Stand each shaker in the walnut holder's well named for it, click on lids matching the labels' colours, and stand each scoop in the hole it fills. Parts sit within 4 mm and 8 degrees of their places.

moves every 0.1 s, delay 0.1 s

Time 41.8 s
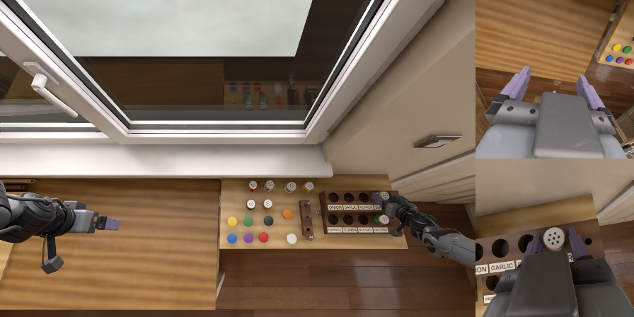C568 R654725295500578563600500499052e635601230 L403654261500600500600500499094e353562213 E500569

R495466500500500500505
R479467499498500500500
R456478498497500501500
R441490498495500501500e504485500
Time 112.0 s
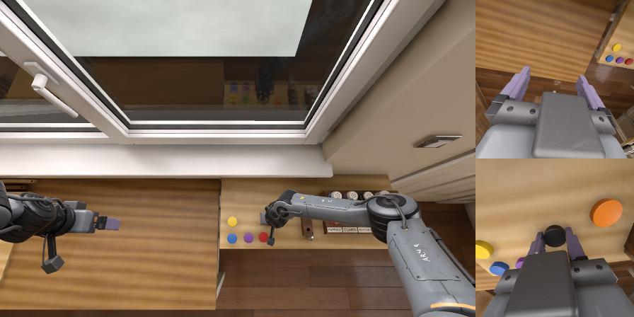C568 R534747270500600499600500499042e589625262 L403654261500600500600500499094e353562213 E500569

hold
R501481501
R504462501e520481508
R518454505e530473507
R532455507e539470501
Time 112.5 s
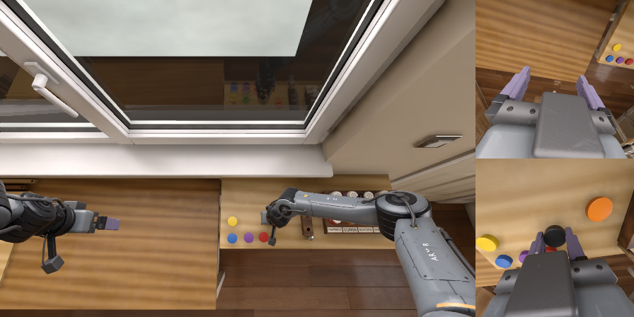C568 R536736271500600500600500499042e598618264 L403654261500600500600500499094e353562213 E500569

R547465510e544469494
R556476513e543470488
R560483513e541471483
R561486513e536473480
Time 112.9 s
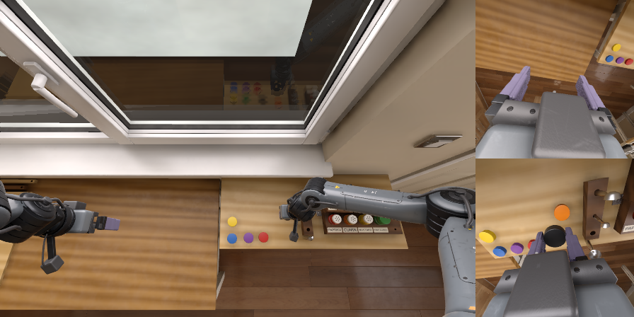C568 R554723275500600500600500499042e612607261 L403654261500600500600500499094e353562213 E500569

R560487513e532475478
R561487514e528476478
R560487514e524478479
R560487514e520481480
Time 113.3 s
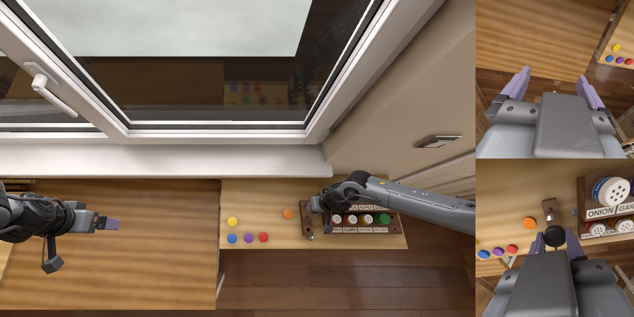C568 R584716281500600499600500499042e630593249 L403654261500600500600500499094e353562213 E500569

R560487514e517482481
R561487514500500499500e514483483
R561488513e510486488
R560489513
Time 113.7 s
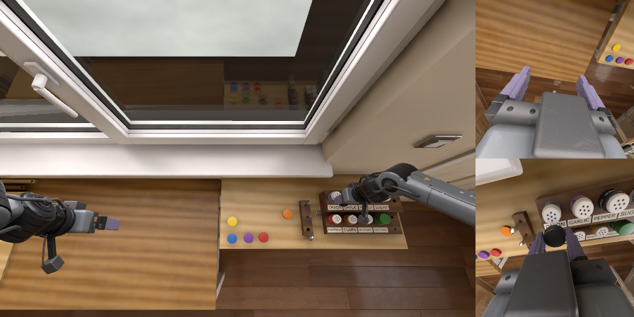C568 R611710287500600499600500499042e636586242 L403654261500600500600500499094e353562213 E500569

R556497513
R550507511
R532514507
R515516504
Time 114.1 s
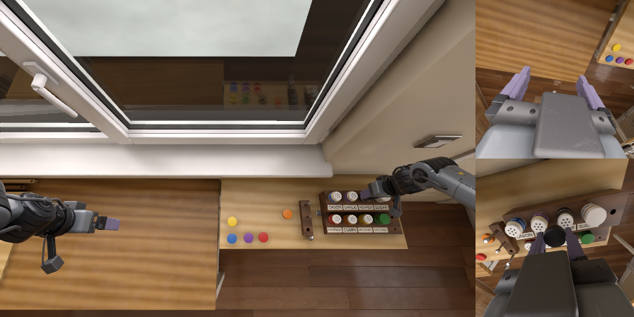C568 R635710292500600499600500499042e635587242 L403654261500600500600500499094e353562213 E500569

R505514501
R501508500
R500503500
hold
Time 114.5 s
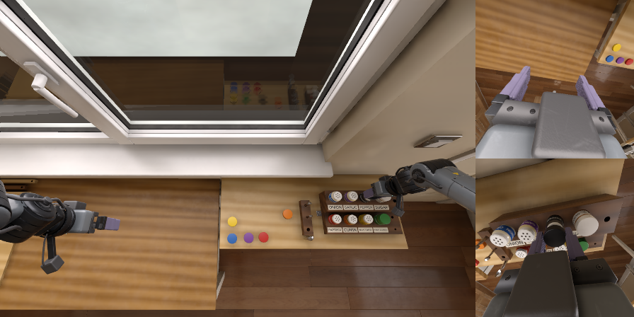C568 R637715293500600499600500499042e634590244 L403654261500600500600500499094e353562213 E500569

R500500500
hold
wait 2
R500505500
R500510500
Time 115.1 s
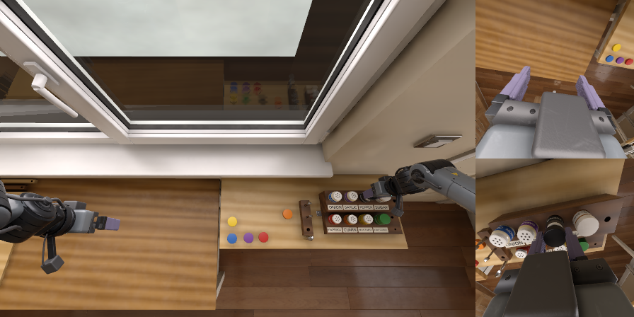C568 R637716293500600499600500499042e633590244 L403654261500600500600500499094e353562213 E500569

R500513500
R500514500
R500512500
R499510500
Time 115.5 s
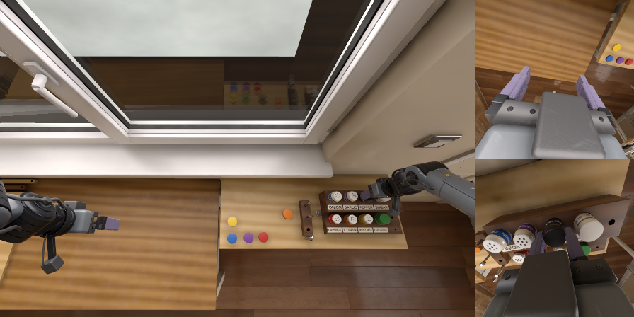C568 R637720293500600499600500499042e631593246 L403654261500600500600500499094e353562213 E500569

hold
hold
hold
R499503499
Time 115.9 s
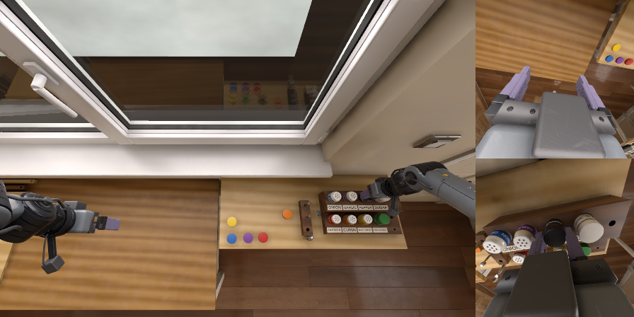C568 R637721293500600499600500499042e631594246 L403654261500600500600500499094e353562213 E500569

R499496499
R499491499e504491498
R500489500e504490499
R500493500500500501500
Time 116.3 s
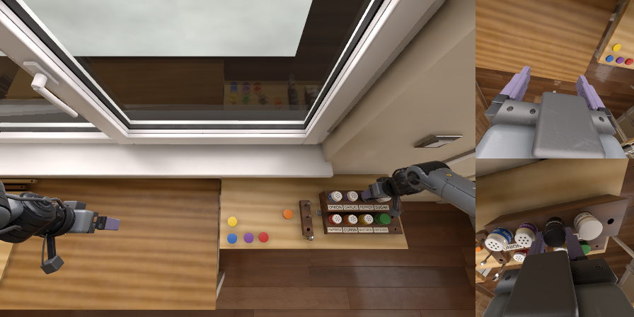C568 R637717293501600500600499500042e633591245 L403653261500600500600500499094e353562213 E500569

hold
R500499500
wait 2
R500504500
R500508500
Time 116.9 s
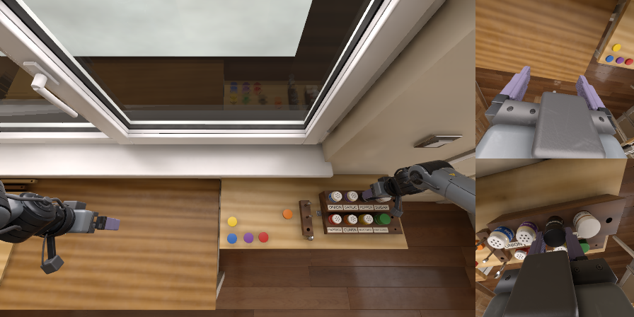C568 R637717293500600500600500499042e633590244 L403653261500600500600500499094e353562213 E500569

R500508500
R500506500500500500510
R500503500
hold
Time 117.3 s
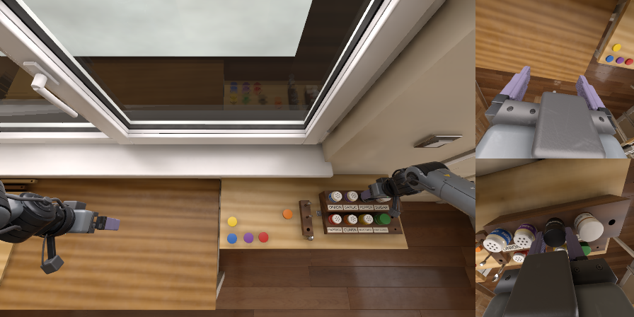C568 R637720293500600499600500500042e632593246 L403653261500600500600500499094e353562213 E500569

R500500500
hold
hold
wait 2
R492485499
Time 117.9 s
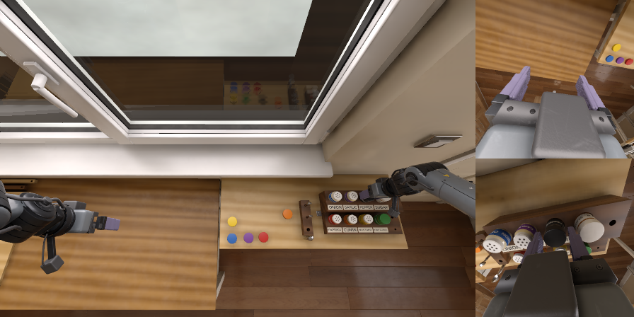C568 R637720293500600499600500500052e632593246 L403654261500600500600500499094e353562213 E500569

R480471497500500500505
R463475494
R445489490
R436500489e496502507
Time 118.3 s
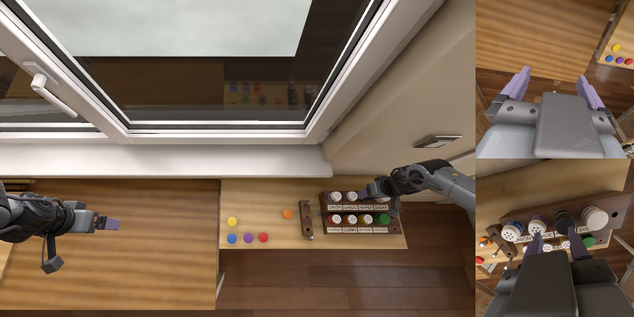C568 R625711291500600500600500499052e636587241 L403654261500600500600500499094e353562213 E500569

R437505490e491506514
R438507491
R437508489
R437508489
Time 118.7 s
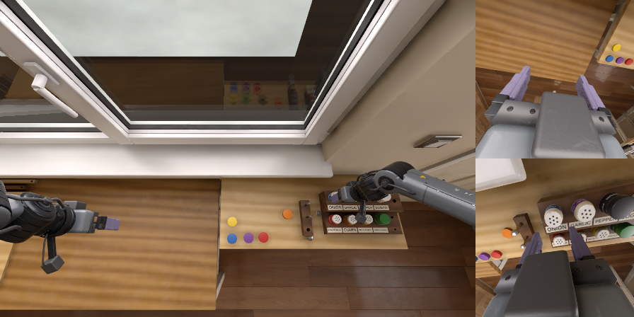C568 R597713286500600500600500499057e631592248 L403654261500600500600500499094e353562213 E500569

R438508489e478518522
R438508490e473518525
R437507490e469520525
R438507489e466522523
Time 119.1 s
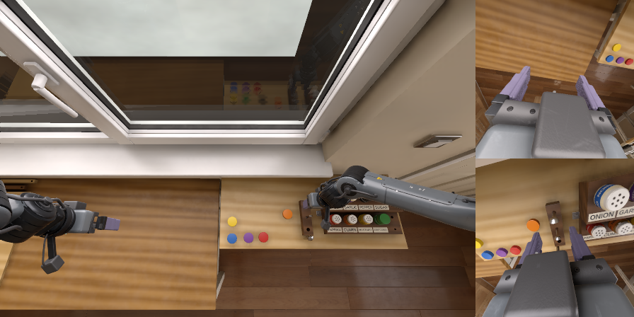C568 R569717282500600500600500499057e619601259 L403654261500600500600500499094e353563213 E500569

R438508489e462524521
R438508490e457524520
R437507490e453523518
R438507490e450522515
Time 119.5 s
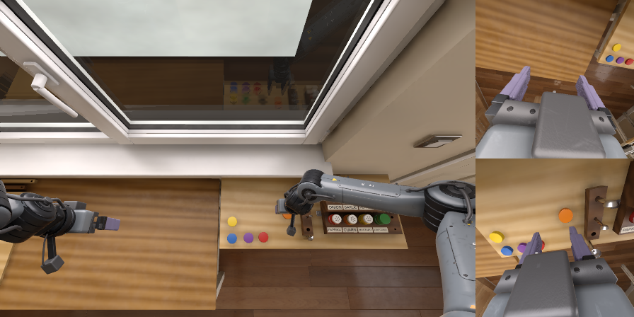C568 R541720277500600500600500499057e600611267 L403654261500600500600500499094e353562213 E500569

R438508490e447522511
R438508490e445520507
R438509489e443518503
R442514490e444518498
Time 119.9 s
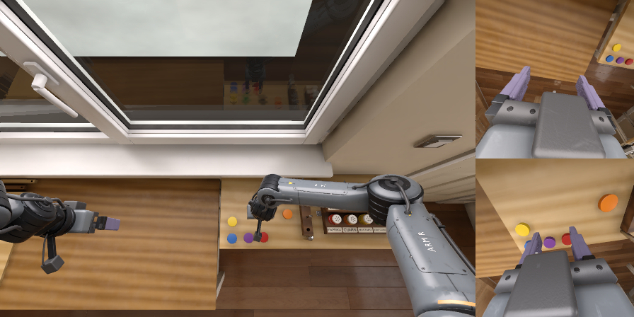C568 R513724273500600499600500500057e576620271 L403654261500600500600500499094e353563213 E500569

R450519491e449516493
R468520494
R484518498
R495513500501500500500
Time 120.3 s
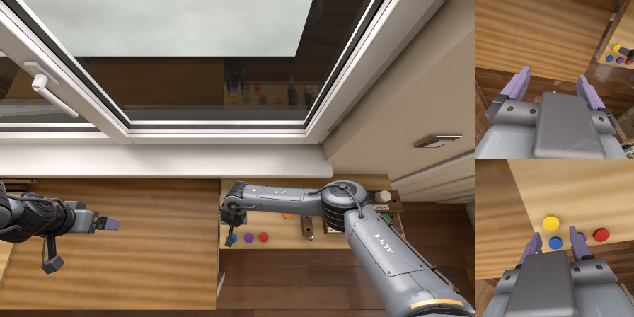C568 R494732270500600499600500499057e559626268 L402654261500600500600500499094e353562213 E500569

R498507500
R500503500
hold
hold
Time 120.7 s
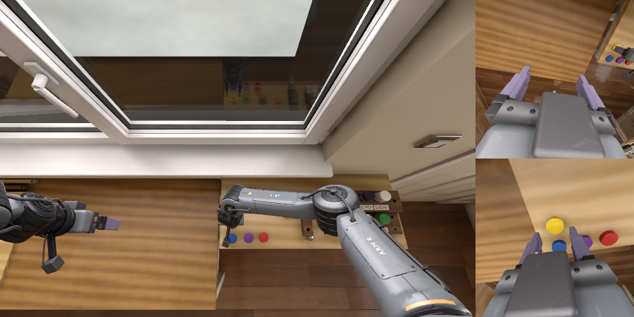C568 R494735270500600500600500500057e558626267 L403654261500600500600500499094e353562213 E500569

hold
R500514500
R501528500
R500528498
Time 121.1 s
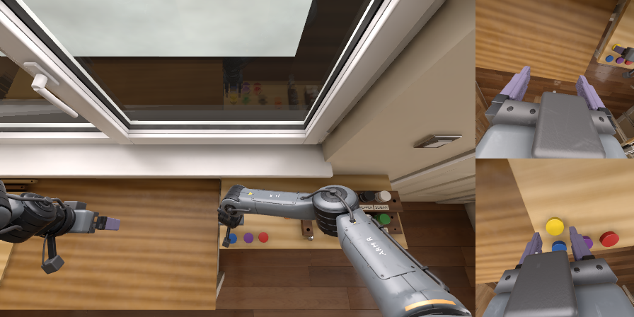C568 R494737270500600500600500499057e557627266 L403654261500600500600500499094e353562213 E500569

R500521500
R500511501
R500503500
hold
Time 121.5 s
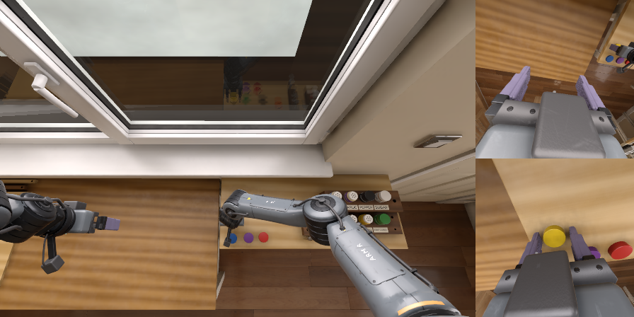C568 R494747270500600500600500500057e553631262 L403654261500600500600500499094e353562213 E500569

R500500500500500500472
R500500500
hold
hold
hold
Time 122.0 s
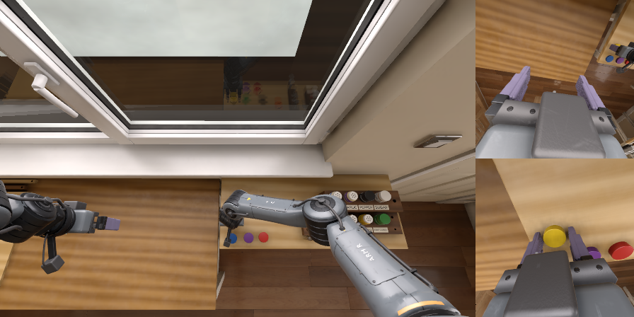C568 R494747270500600500600500500042e553631262 L403654261500600500600500499094e353562213 E500569

hold
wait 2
R501482500e509492511
R505463500e521486518
R522458501e537484518
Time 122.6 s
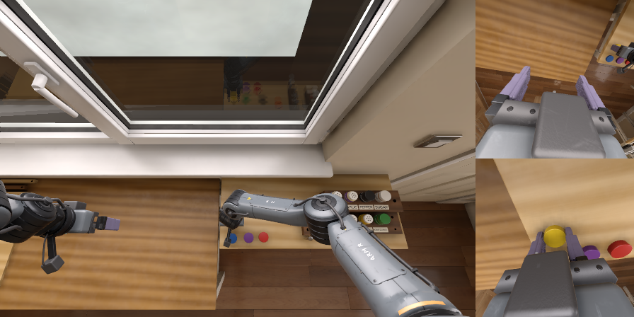C568 R494741270500600500600500500042e557627266 L403654261500600500600500499094e353562213 E500569

R539462500e549483514
R552473500e556483508
R558484501e557483501
R561491501e557483496
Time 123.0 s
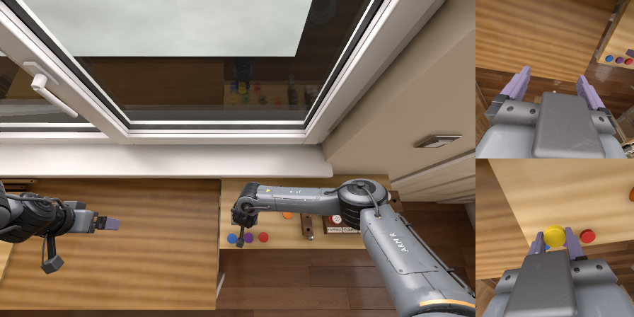C568 R512727270500600500600500500042e581620270 L403654261500600500600500499094e353562213 E500569

R562493501e556481492
R562493500e554479487
R562493501e551477484
R561494501e548477481
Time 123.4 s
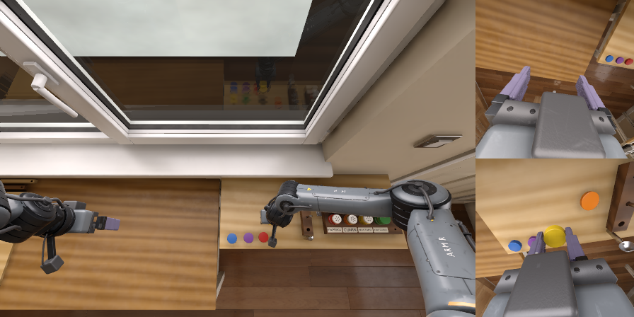C568 R539724270500600500600500500042e605611264 L403654261500600500600500499094e353562213 E500569

R561493500e546476477
R561493500e542475475
R561494501e538475473
R560493501e534476471
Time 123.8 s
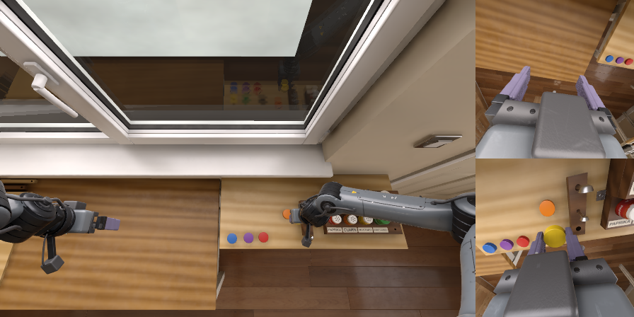C568 R567720270500600500600500500042e624600253 L403654261500600500600500499094e353562213 E500569

R561493500e530476471
R561493501
R561493501
R561493501
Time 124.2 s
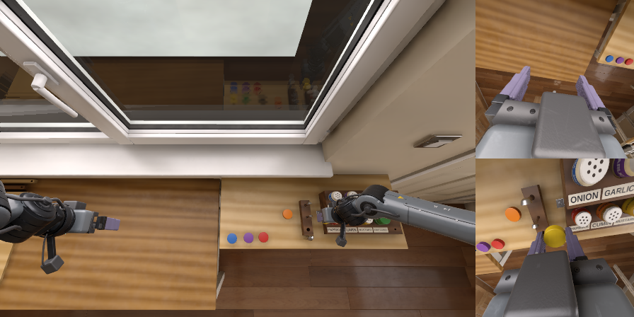C568 R590718270500600500600500500042e633592243 L403654261500600500600500499094e353562213 E500569

R561494501
R561495501
R559498501e507489487
R553509501
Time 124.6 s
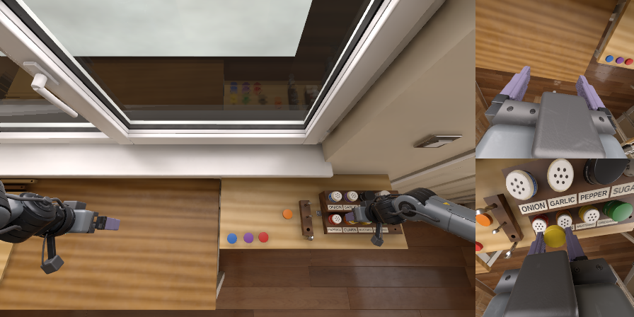C568 R621715270500600500600500500042e641584231 L403654261500600500600500499094e353562213 E500569

R543519501
R526522499
R511519500
R503513500
